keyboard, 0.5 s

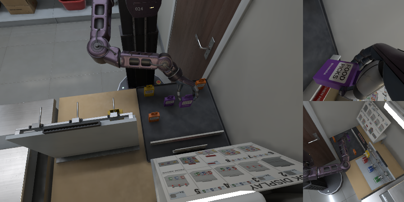R 188 687 375, 12 74 -66, 98 -1 18, 48, tips 13 10 105, 17 71 105, 3 71 105, -11 64 103, -23 66 91. Base. Camera 1768, 3 89 46, 100 -4 0

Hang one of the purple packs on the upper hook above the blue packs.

> a120 r26 s11 x15
